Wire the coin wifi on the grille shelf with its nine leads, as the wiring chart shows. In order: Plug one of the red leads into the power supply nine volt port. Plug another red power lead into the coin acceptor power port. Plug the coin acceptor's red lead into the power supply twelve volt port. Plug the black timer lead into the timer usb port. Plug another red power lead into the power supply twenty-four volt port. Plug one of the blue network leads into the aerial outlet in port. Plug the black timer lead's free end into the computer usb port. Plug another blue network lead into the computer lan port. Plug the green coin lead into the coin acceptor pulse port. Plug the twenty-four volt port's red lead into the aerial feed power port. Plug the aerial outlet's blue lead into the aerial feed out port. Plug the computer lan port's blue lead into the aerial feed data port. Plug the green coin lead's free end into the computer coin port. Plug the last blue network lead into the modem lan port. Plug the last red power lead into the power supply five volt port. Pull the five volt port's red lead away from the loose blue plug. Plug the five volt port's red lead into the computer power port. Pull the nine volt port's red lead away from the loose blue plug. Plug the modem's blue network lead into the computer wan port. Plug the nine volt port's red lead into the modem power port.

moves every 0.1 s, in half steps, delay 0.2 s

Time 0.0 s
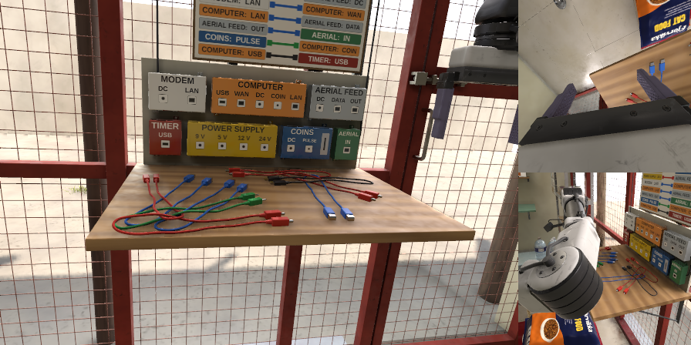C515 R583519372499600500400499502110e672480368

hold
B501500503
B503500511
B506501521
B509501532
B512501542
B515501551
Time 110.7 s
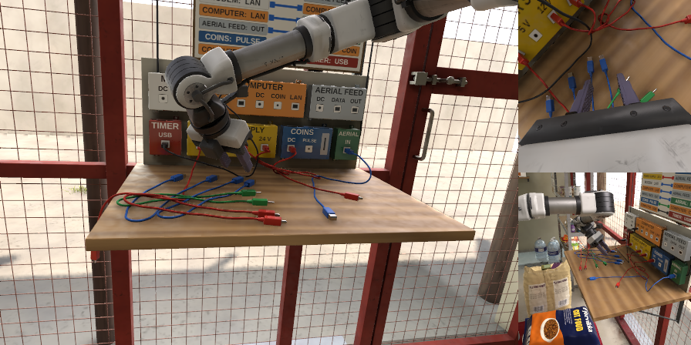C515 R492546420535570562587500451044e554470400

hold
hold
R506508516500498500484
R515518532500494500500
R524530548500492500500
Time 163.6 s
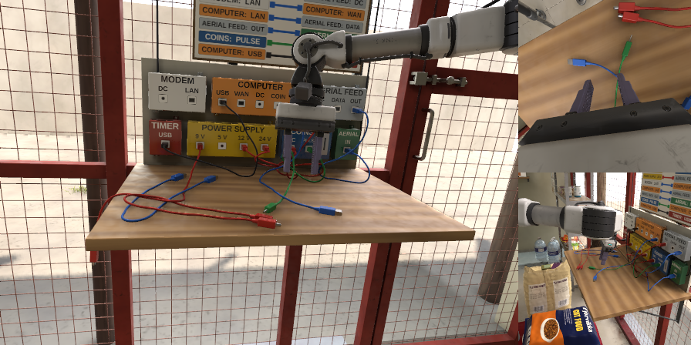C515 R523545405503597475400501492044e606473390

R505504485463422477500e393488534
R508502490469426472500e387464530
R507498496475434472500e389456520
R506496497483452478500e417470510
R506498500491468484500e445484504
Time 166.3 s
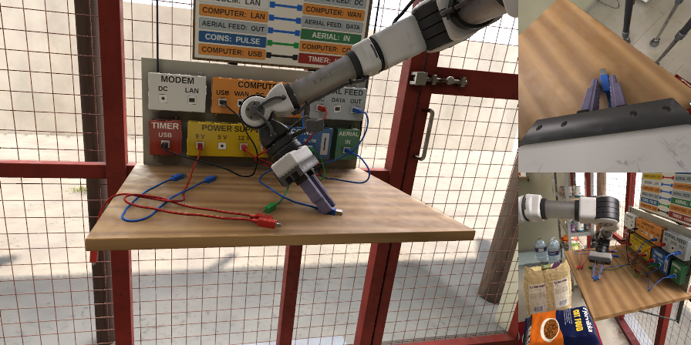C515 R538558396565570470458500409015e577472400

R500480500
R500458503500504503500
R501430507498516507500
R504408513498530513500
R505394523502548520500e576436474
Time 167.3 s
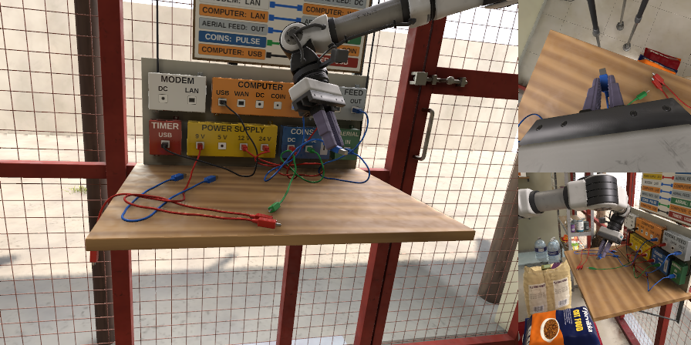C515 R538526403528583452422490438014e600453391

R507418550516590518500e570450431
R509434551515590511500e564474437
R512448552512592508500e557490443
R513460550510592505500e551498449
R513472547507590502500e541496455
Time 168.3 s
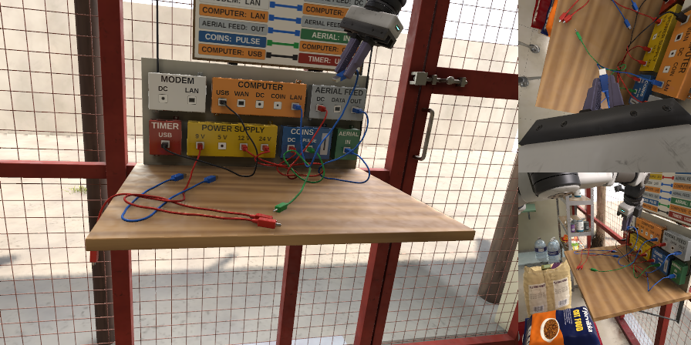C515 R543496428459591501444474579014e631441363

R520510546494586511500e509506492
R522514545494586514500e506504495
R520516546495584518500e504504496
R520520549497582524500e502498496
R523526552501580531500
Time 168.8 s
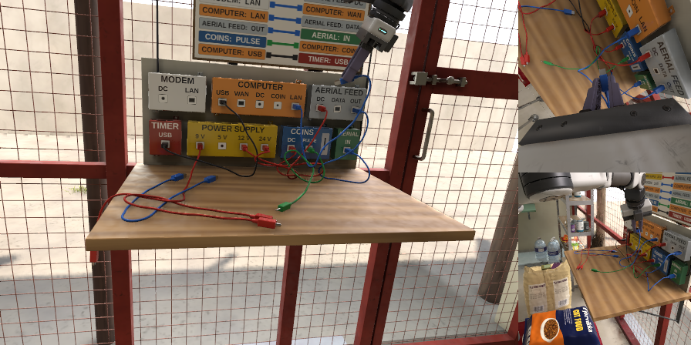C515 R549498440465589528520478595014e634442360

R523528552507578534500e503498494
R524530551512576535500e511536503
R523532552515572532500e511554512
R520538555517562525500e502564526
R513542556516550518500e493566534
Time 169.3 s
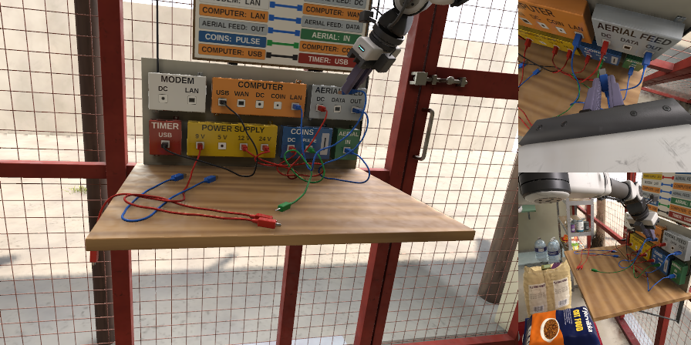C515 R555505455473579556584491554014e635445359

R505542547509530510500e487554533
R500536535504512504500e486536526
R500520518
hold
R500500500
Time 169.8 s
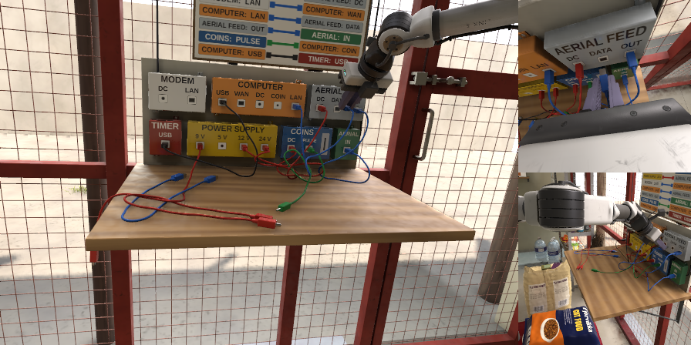C515 R558515468486568572598501519014e633459367

hold
hold
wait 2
R501500510
R500500521
R497500524
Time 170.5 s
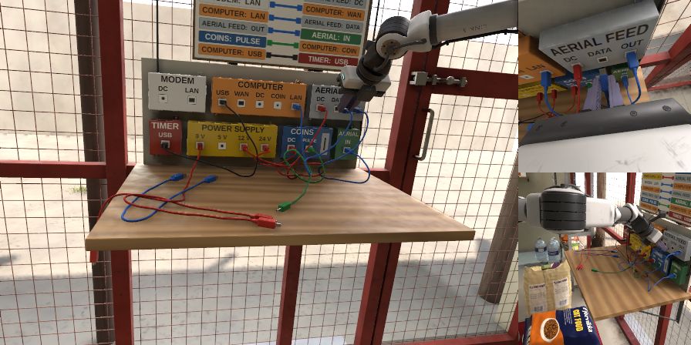C515 R558516469486568572598500519014e633460367

R496500520
R496500520
R496500520
R496498514501500499500
hold
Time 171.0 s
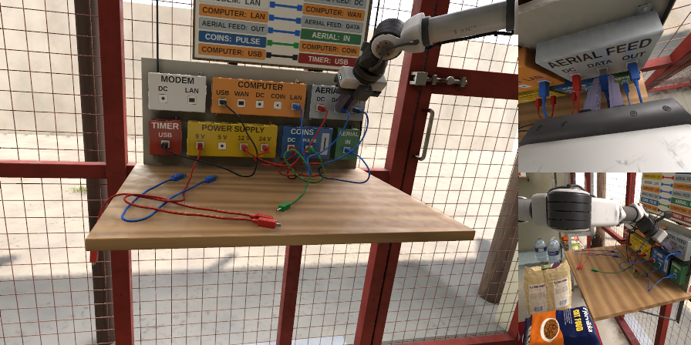C515 R557516474486569571598501519014e630460370

hold
R497498511
R496500517
R495500521
R496500522
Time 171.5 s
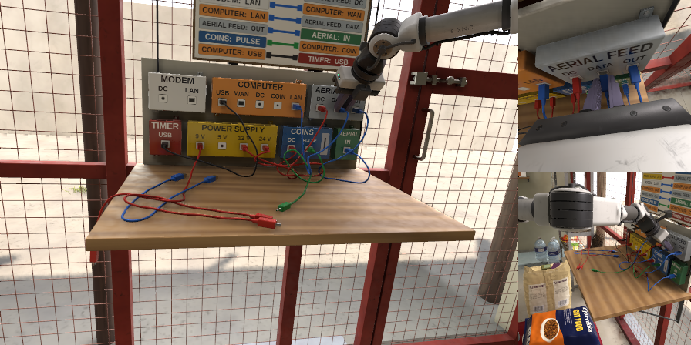C515 R557516475487569571598500519014e629460371

R496500520
hold
hold
R498500507
R499498499
R500498497
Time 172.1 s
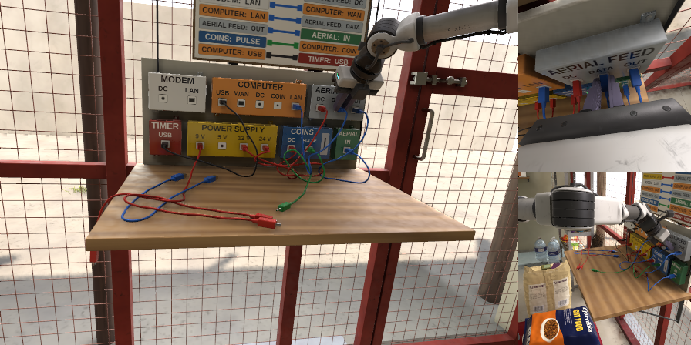C515 R557516476487570570598500518014e628460372

hold
hold
R499498499501500501530
hold
hold
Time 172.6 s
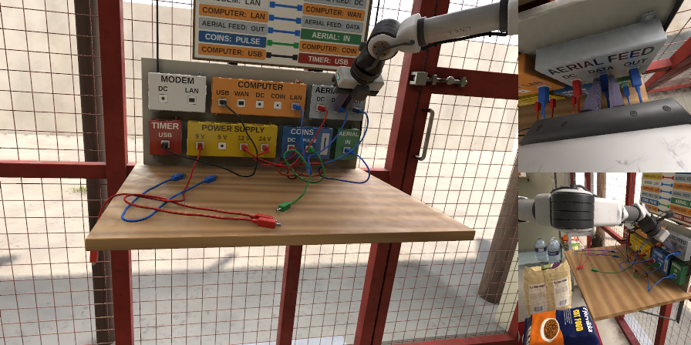C515 R557516476486569572598500519014e629460372

hold
hold
hold
hold
hold
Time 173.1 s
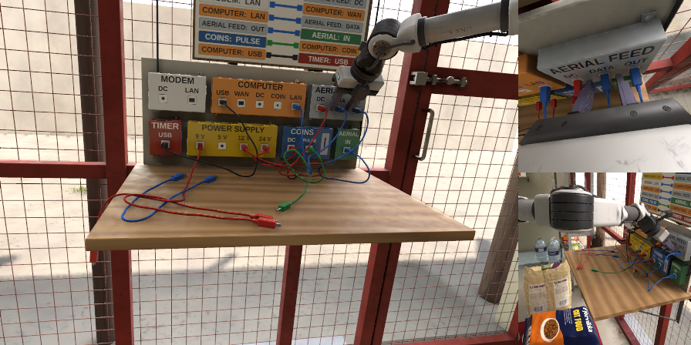C515 R557516476486568572598500519044e629461372

R503492494
R504476483
R499470460494492497500
R489478431483476493500
R479502408471458489500
R467532395460442482500
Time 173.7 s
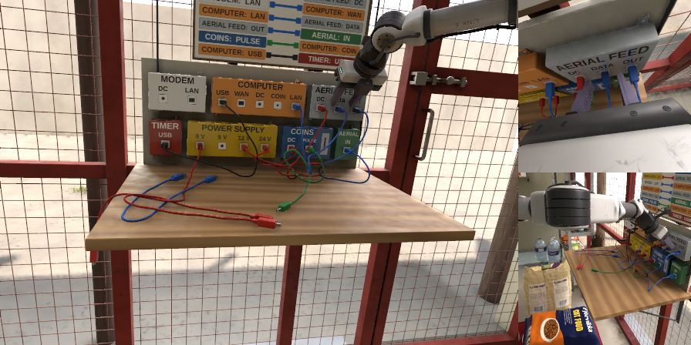C515 R557512472485569571598500521044e631457369

R456554389459430478500
R447562391467424476500
R444566397477420478500
R440570403484416482500
R434570412492414488500
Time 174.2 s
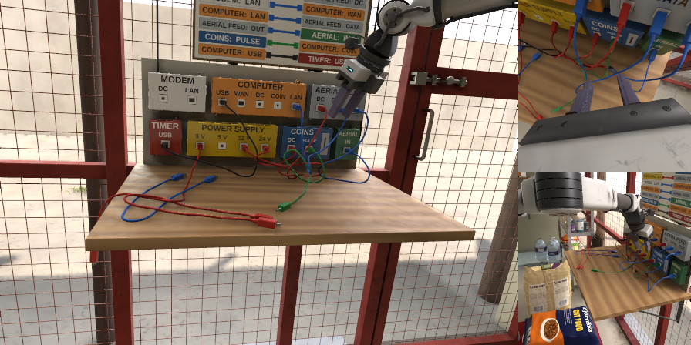C515 R548520444471590533573499569044e632451366

R432570419499414496500
R436566426500414503500
R442556433499416511500
R452544444498418521500e488588514
R465530456491420529500e485598508
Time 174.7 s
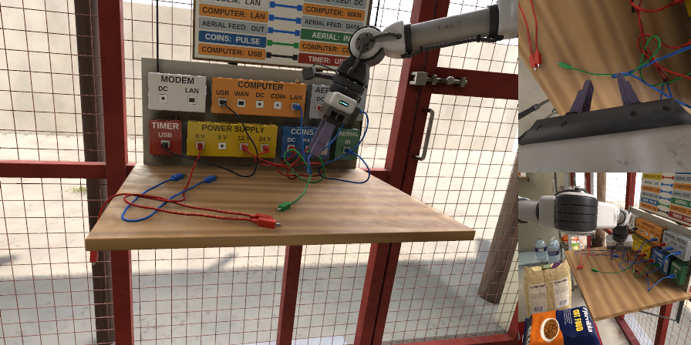C515 R531539421466594500501500600044e626464375

R476518465483426535500
R487508474477436534500
R494504481477448529500
R496500487483462520500
R498500491491478511500
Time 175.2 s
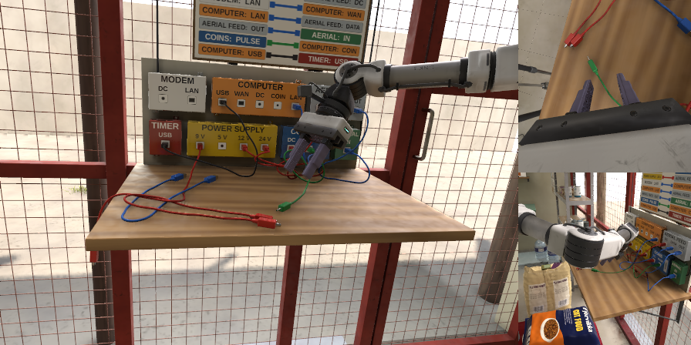C515 R522546409454580461436501577044e621487378

R500500497496492504500
hold
R500500500
hold
hold
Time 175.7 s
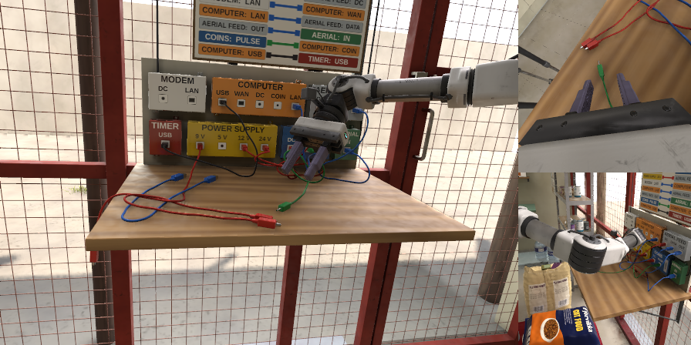C515 R521546407455570445423500563044e616493380

R495510488500498500481
R487520474500494500500
R478530458500492500500
R474536451500492500500
R481540461500492500500
R489538475
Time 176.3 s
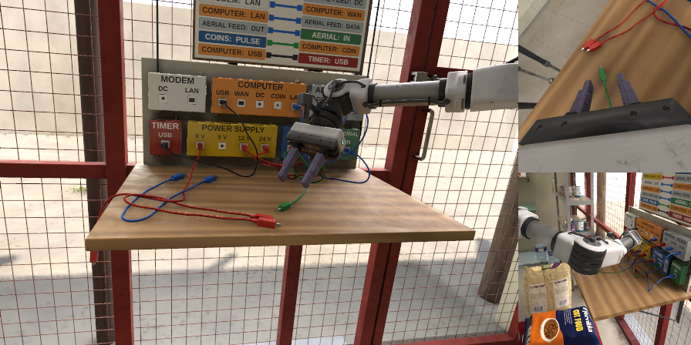C515 R519550402457571444420500561044e615495380

R495534488
R499524496
R500512500
hold
hold
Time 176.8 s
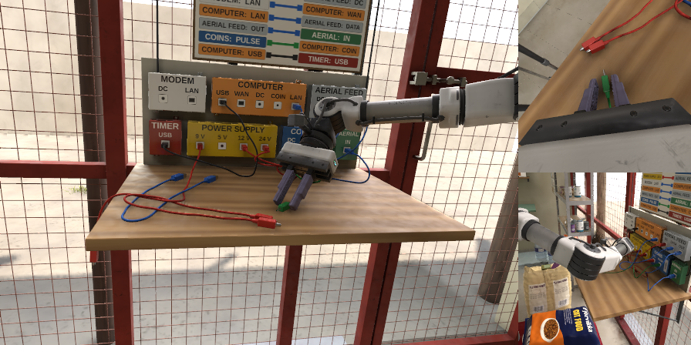C515 R516559396459570442418500558025e613500380

R501502504501500499475
R501500507
hold
hold
hold
R500498500
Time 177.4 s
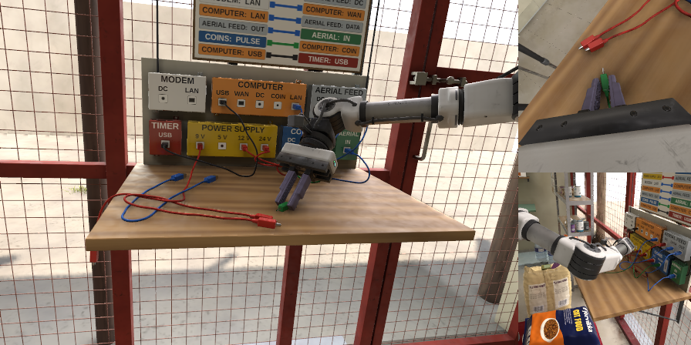C515 R516559397459571442418500558012e613499380

R500482500
R500462503503504500500
R498450510517522498500
R496446517530542494500
R497462524540558488500
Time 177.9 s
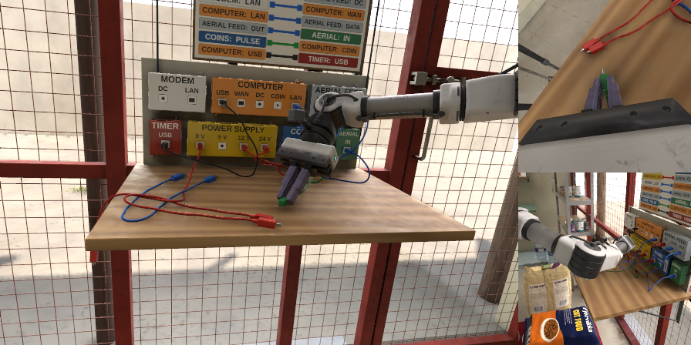C515 R516555397459572444419500559011e614497380

R500480530543568482500
R501480537535574482500e525422491
R502470547526578482500e503448506
R504460561518582484500e482470519
R505452571509586489500e472470528
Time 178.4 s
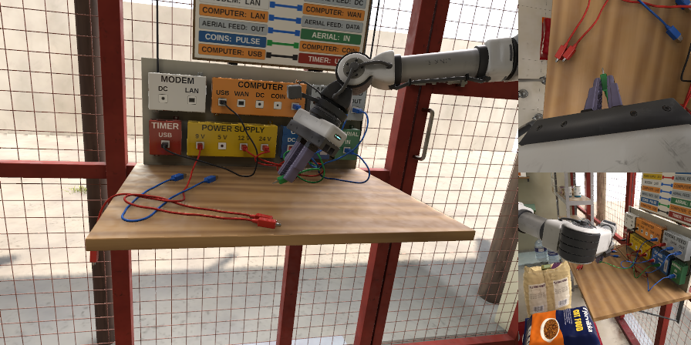C515 R516547404454589497459482589011e626479375

R506444578503586494500e461466535
R507438585500586500500e459474535
R506434587500584508500e462482529
R504436582499580517500e465486524
R502440579504574526500
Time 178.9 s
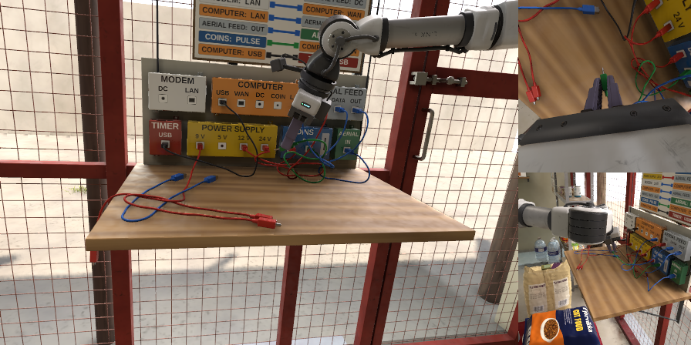C515 R517533424476591534532475591011e619470382

R499442576511570533500
R498446572519566539500
R499452568528560542500
R498470566529550535500
R497492565523538525500
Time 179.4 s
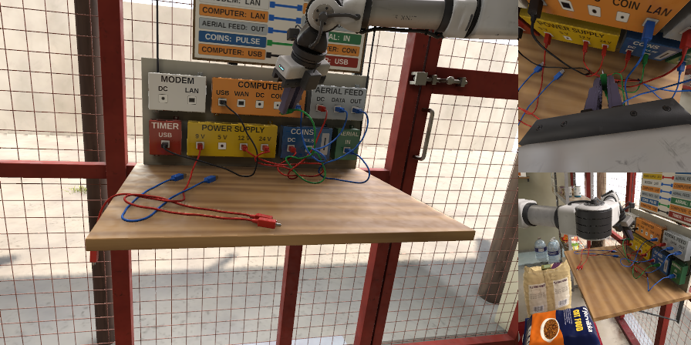C515 R517516445483582554587487547011e614471385

R495512551515522514500
R495524534
R496518517
hold
hold
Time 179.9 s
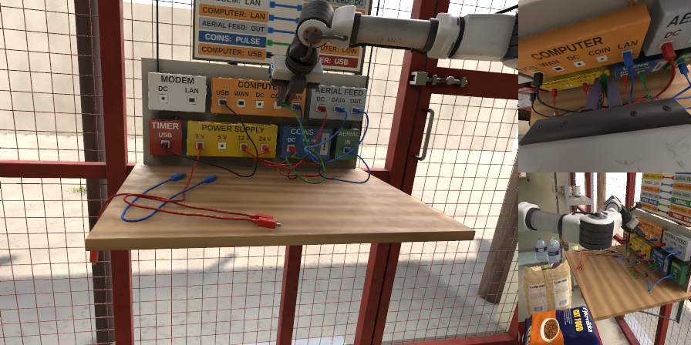C515 R516515460486568572598500519011e610479387

hold
hold
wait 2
R499502511
R498502521
R496500522
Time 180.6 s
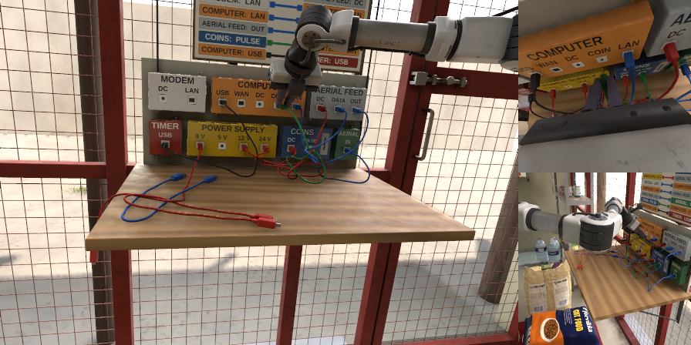C515 R516516461486568572598500519011e610480388

R496500520
R498500518
R498500518
R496498514
hold
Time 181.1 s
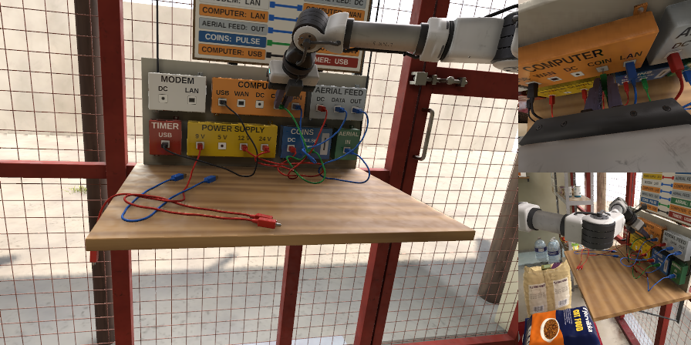C515 R515516466487568572598500519011e607480389

hold
R498498510
R496500517
R496500520
R496500522
hold
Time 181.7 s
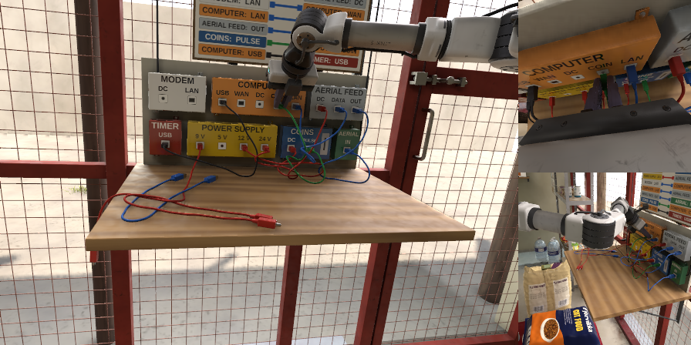C515 R515516467487569571598500519011e606479390

R498500515
hold
hold
R498500507
R499500499
R500500497
